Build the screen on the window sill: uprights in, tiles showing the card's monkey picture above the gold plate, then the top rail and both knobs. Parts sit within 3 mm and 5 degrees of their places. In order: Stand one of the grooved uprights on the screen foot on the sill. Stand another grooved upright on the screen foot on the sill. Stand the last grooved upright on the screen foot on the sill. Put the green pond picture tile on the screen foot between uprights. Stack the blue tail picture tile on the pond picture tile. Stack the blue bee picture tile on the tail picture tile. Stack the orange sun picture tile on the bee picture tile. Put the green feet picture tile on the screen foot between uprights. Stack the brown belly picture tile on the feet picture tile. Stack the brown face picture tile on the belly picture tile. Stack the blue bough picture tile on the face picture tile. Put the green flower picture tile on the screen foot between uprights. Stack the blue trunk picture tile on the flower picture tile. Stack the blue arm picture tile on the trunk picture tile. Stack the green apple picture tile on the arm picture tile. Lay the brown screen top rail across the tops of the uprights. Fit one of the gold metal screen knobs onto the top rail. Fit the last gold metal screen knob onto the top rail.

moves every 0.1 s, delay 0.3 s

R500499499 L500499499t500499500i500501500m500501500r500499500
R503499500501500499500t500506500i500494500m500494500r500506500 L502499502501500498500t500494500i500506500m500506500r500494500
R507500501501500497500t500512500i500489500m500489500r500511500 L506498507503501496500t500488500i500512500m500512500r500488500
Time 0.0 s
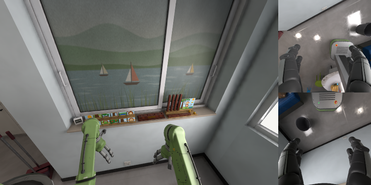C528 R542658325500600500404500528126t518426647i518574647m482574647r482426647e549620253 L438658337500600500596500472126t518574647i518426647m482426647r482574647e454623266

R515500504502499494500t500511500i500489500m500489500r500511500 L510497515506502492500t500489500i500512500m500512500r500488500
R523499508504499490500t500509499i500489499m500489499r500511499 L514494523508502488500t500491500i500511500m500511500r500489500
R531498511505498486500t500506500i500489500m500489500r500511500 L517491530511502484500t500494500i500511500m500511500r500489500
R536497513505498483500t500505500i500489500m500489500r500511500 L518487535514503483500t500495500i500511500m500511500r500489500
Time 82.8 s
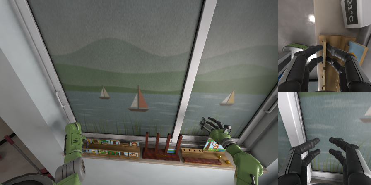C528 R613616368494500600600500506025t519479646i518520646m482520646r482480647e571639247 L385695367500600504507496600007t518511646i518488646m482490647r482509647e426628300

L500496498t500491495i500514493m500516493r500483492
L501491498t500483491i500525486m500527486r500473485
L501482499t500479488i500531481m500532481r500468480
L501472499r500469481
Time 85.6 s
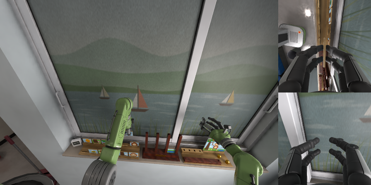C528 R613616368495500600600500505025t519479646i518520646m482520646r482480647e570639248 L485637364500599512507488599000t518507646i518491646m482492646r482507646e467610290

Re501501501 L555497495498500497500t500480488m500530482e524490510
Re501502501 L555497495498500497500e524487509
Re501502501 L554498495498500497500e525486510
Re501502501 L554498495498500496500e526486510
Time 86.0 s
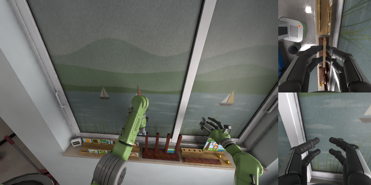C528 R613617368495500600600500505025t519479646i518520646m482520646r482480647e570639247 L509634362503600509507491599000t518507646i518491646m482492646r482507646e477606294

Re501502502 L555498496498501496500e527485511
L555498496498501496500e529488512
L554498496498500497500
L552498496498500497500
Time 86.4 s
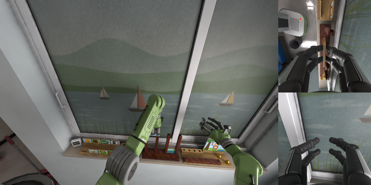C528 R613617368495500600600500505025t519479646i518520646m482520646r482480647e570640248 L532634361506600505507495600000t518507645i518491646m482492646r482507646e488599298

L547498497499500497500
L539499499
L527499499500500498500
L515499500
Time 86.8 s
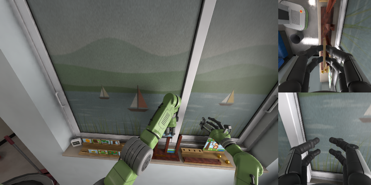C528 R613616368495500600600500505025t519479646i518520646m482520646r482480647e570640248 L557633359509600501507498600000t518507645i518491646m482492646r482507646e501594302

L506499500
L501499500
hold
hold
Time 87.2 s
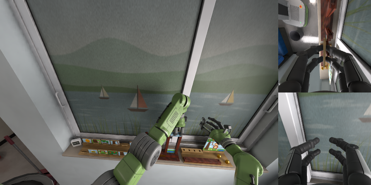C528 R613616368494500600600500506025t519479646i518520646m482520646r482480647e570640248 L563633359510600501507498600000t518507645i518491646m482492646r482507646e506592304

hold
hold
hold
hold
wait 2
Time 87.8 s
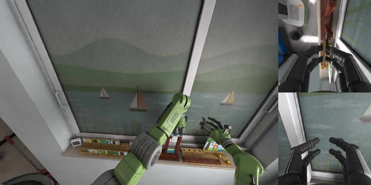C528 R613616368494500600600500506025t519479646i518520646m482520646r482480647e570640248 L564633359510599501507498600000t518507645i518491646m482492646r482507646e506592304

hold
L497499499
L496499499
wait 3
L498499500
L498499501499500500500
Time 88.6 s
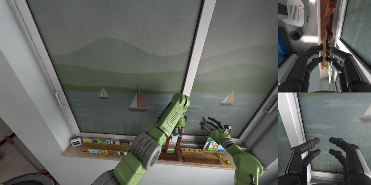C528 R613616368494500600600500506025t519479646i518520646m482520646r482480647e570640248 L563633359510599501507498600000t518507645i518491646m482492646r482507646e506593304

L498498502498501500500
L498498504
L498499505
L498499504
L499499503
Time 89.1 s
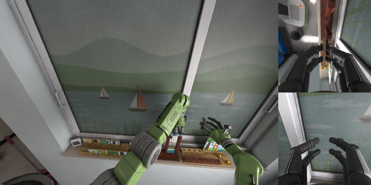C528 R613616368494500600600500506025t519479646i518520646m482520646r482480647e570640248 L563633361510599499508500600000t518507645i518491646m482492646r482507646e506591306

L499499503
L498500503
L498501502
L497504501i500530481m500529483
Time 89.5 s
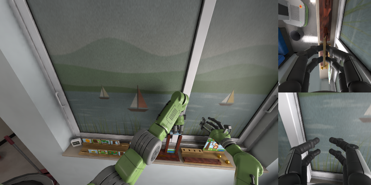C528 R613616368494500600600500506025t519479646i518520646m482520646r482480647e570640248 L563633363510599499508500600000t518507645i518491646m482492646r482507646e507590307

L497503500
L496502499
L494501498
L494502499
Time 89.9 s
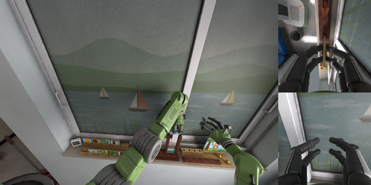C528 R613616368494500600600500506025t519479646i518520646m482520646r482480647e570640248 L563634364510599499508500600000t518507645i518491646m482491646r482507646e507590308

L497502499500500502500
L499503498500500505500
L501504498500500506500
L501505498500500505500
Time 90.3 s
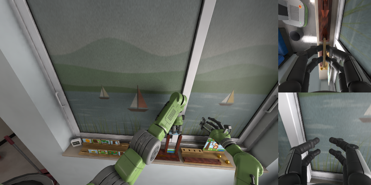C528 R613616368494500600600500506025t519479646i518520646m482520646r482480647e570640248 L562635364510600500508500600000t518507645i518491646m482491646r482507646e506591308

L501504499501500503500
L500504499501500502500
L500502499
L499502498500500501500
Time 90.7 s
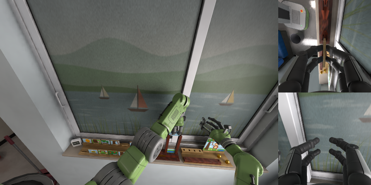C528 R613617368494500600600500506025t519479646i518520646m482520646r482480647e570640248 L563638364502600499508500600000t518507645i518491646m482491646r482507646e509588308

hold
hold
hold
L498502499501500500500t500483490i500527484m500526486r500473484
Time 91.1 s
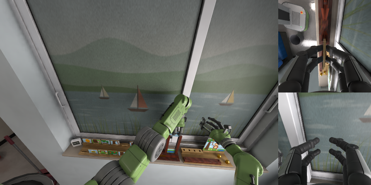C528 R613616368494500600600500506025t519479646i518520646m482520646r482480647e570640248 L563639364500600500508500600000t518507645i518491646m482491646r482507646e510588308

L498505499t500487493i500521489m500520491r500479489
L498511498502500500500t500490495i500517492m500515494r500484492
L498516497503499500500t500492496i500513493m500512495r500487494
L498519497506499500500t500494497i500511495m500510496r500490495
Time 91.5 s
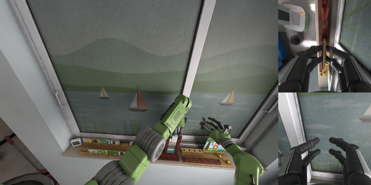C528 R613616368494500600600500506025t519479646i518520646m482520646r482480647e570640248 L563640364500600501508499600000t518507646i518491646m482491646r482507646e510589308

L499518497510500499500t500495498i500509496m500508497r500491496
L499518496513500499500t500495498i500508497m500507498r500492497
L498517496516500499500t500495498i500507497m500506498r500493497
L498516497518500498500t500496498i500506497m500505498r500493497
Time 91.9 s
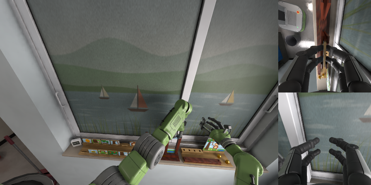C528 R613616368494500600600500506025t519479646i518520646m482520646r482480647e570640247 L564649363501599511507489599002t518509646i518491646m482491647r482508647e509599304

L497516497518500498500i500505498
L498516497518500499500i500504498r500493497
L498517497517500499500t500495498i500503499m500504499
L499520497515500499500m500503499
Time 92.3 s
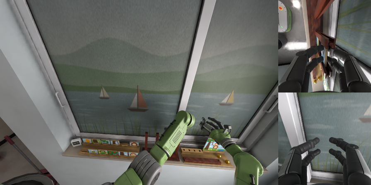C528 R613616368494500600600500506025t519479646i518520646m482520646r482480647e570640248 L563655364503593536507464593003t518510646i518492645m482491646r482510647e505615294

L498524498512500499500
L498528499507500499500
L498530500504500500500i500503500
L499526500
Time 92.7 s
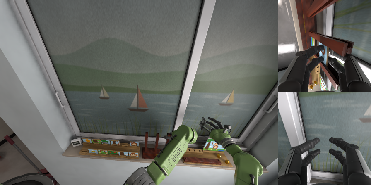C528 R613616368494500600600500506025t519479646i518520646m482520646r482480647e570640248 L564662363504585552506448585004t518511647i518491645m482491646r482510648e501627286

L499522500r500492497
L499514500
L498508500
L498503500
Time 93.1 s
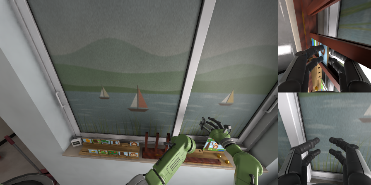C528 R613616368494500600600500506025t519479646i518520646m482520646r482480647e570640248 L564674363504584554506446584005t518511647i518490646m482490646r482510648e500632284

hold
hold
Re499494499 L499499500t500497499i500502500m500502500r500496499e501501501
L499498500t500501500i500501500m500501500r500499500
L499494500i500499500m500499500r500501500
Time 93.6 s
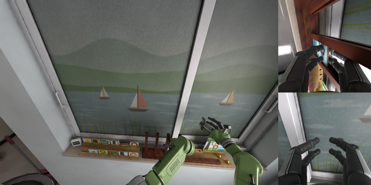C528 R613616368494500600600500506025t519479646i518520646m482520646r482480647e570640248 L563676363504584554506446584005t518511647i518490646m482490646r482510648e499632284

L498490498t500502500i500498500m500498500r500502500
L498485492t500502500i500497500m500497500r500502500
L498482485t500503500i500497500m500497500r500503500
L495482477t500507499i500491500m500492500r500509499
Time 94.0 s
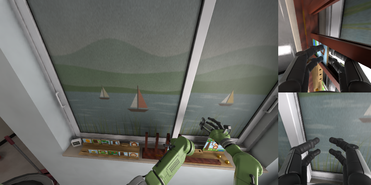C528 R613617368494500600600500506025t519479646i518520646m482520646r482480647e570639247 L563674363504584554506445584009t518513647i518489646m482488646r482512648e499633283

L492484471t500510499i500489500m500489500r500511497
L483489473499500500500t500508499i500491500m500491500r500509498
L473494480t500504500m500495500r500505499
L460499490498500500500r500501500
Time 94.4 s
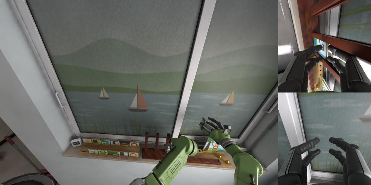C528 R613617368494500600600500506025t519479646i518520646m482520646r482480647e570639247 L562667355504584555506445583023t518520647i518481646m482482646r482519647e497634278

L451502498t500499500
L445505503497499501500
L443505505497499501500
L443505505
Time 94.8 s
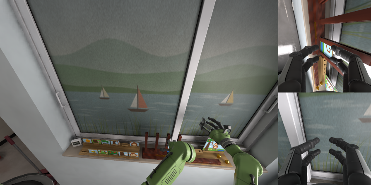C528 R613617368494500600600500506025t519479646i518520646m482520646r482480647e570639248 L547666350505585553506447584032t518524647i518476646m482477647r482524646e486640273

L443505505498500501500
L443506505497500501500
L443505505
L444505505497499501500
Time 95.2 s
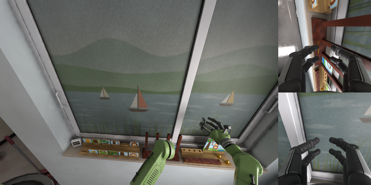C528 R613617368494500600600500506025t519479646i518520646m482520646r482480647e570639248 L525669351504586550506450586031t518523647i518476646m482477647r482524646e473644268

L444505505496499501500
L444505506495500501500
L444505507494500501500
L444505507493499501500
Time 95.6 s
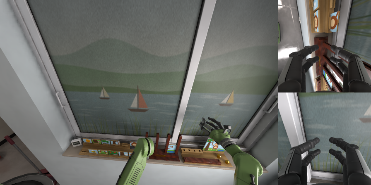C528 R613617368494500600600500506025t519479646i518520646m482520646r482480647e570639248 L504671353504588547506453588031t518523647i518476646m482477647r482524646e463645263

L444504507492499501500
L445504507492500501500
L445504508492500502500
L444504508492500502500
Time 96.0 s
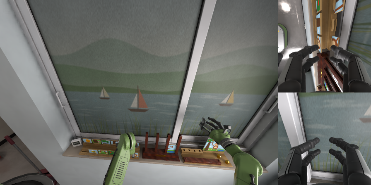C528 R613617368494500600600500506025t519479646i518520646m482520646r482480647e570639248 L481673356503592538506462592031t518523647i518476646m482477647r482524646e459644264

L444504507491499501500
L445503507492499501500
L445503507492500502500
L444504507492500502500
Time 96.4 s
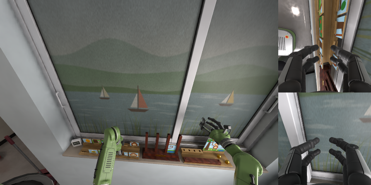C528 R613617368494500600600500506025t519479646i518520646m482520646r482480647e570639248 L458675359503596527507473596031t518523647i518476646m482477647r482524646e456641271

L445504508492500501500
L447505507492500501500
L449506507493500502500
L454511506495500502500
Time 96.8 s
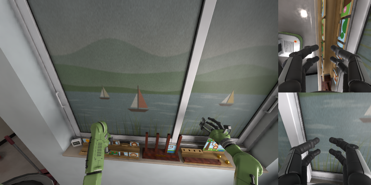C528 R613617368494500600600500506025t519479646i518520646m482520646r482480647e570639248 L434677362502599515507485599031t518523647i518476646m482477647r482524646e449636282

L460515504496500501500
L470517503
L479516502
L487512501
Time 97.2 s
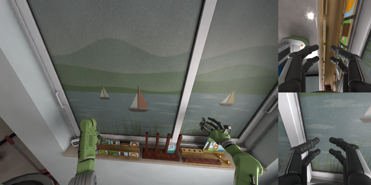C528 R613617368494500600600500506025t519479646i518520646m482520646r482480647e571639247 L414681364501600505507495600031t518523647i518476646m482477647r482524646e440632291

L493507500
L497502499
L499501498
hold
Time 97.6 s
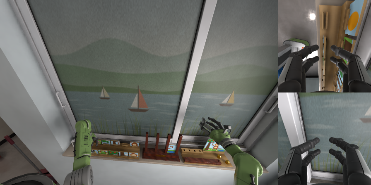C528 R613617368494500600600500506025t519479646i518520646m482520646r482480647e571639247 L406687366501600503507496600031t518523647i518476646m482477647r482524646e437632294

hold
hold
L501499499
hold
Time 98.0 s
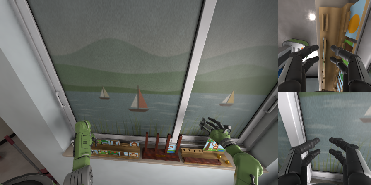C528 R613617368494500600600500506025t519479646i518520646m482520646r482480647e571639247 L405688366501600504507496600031t518523647i518476646m482477647r482524646e437632293

hold
hold
L500499499
hold
L502499499
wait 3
L501502499t500495500i500505500m500505500r500495500
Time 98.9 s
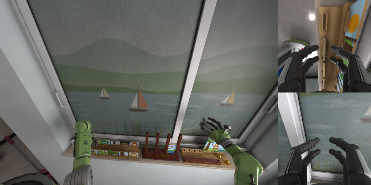C528 R613617368494500600600500506025t519479646i518520646m482520646r482480647e571639247 L405688366501600504507496600031t518523647i518476646m482477647r482524646e437633293

L501507499
L501512499t500495500m500505500
L501515499t500495500i500505500m500505500r500495500
L500514499500500501500t500495500i500505500m500505500r500495500
L500510499t500495500m500505500r500495500
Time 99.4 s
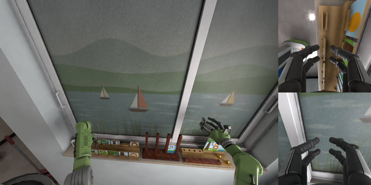C528 R613617368494500600600500506025t519479646i518520646m482520646r482480647e570639247 L406690366501600504507496600023t518519647i518480646m482480647r482520646e437634293

Lt500495500i500505500m500505500r500495500
Lt500495500i500505500m500505500r500495500
Lt500495500i500505500m500505500r500495500
Lt500495500i500505500m500505500r500495500
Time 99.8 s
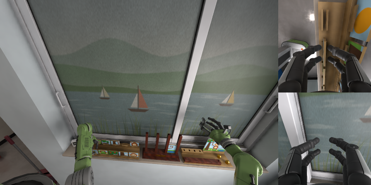C528 R613617368494500600600500506025t519479646i518520646m482520646r482480647e571639247 L406695366500600503507497600013t518513647i518485646m482486647r482515646e438635293

Lt500495500i500505500m500505500r500495500
Lt500500499i500500499m500501500r500498500
Lt500492496i500513494m500513494r500488495
Lt500483491i500524487m500524486r500477487
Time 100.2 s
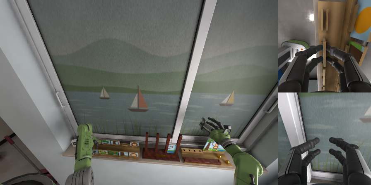C528 R613617368494500600600500506025t519479646i518520646m482520646r482480647e570639247 L406695366500600504507496600003t518508647i518489647m482490647r482510647e438635293

L500495499t500477487i500532481m500532480r500469480
L500489498i500530482r500470481
L500479498r500471482
L501470499t500479488i500530482
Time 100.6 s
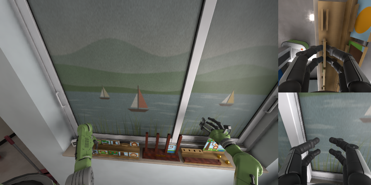C528 R613617368494500600600500506025t519479646i518520646m482520646r482480647e571639247 L406694366500600504507496600000t518507646i518491646m482492646r482508646e438635293

L505463499
L511460498
L520462498
L530467498500500499500
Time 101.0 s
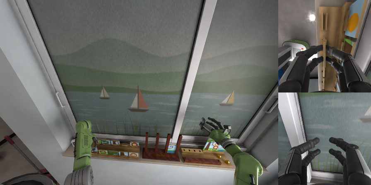C528 R613617368494500600600500506025t519479646i518520646m482520646r482480647e571639247 L406684366500600504507496600000t518507646i518491646m482492646r482508646e438631293

L540471498501500499500
L546473498
L550475497501500500500
L550476497
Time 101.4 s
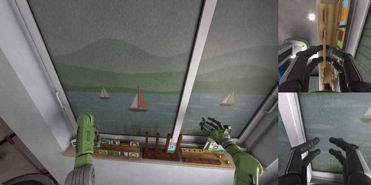C528 R613617368494500600600500506025t519479646i518520646m482520646r482480647e571639247 L418670366500600505507495600000t518507646i518491646m482492646r482508646e443627292

L550475497501500499500
L549476497501500499500
L549476498502500499500
L549476498
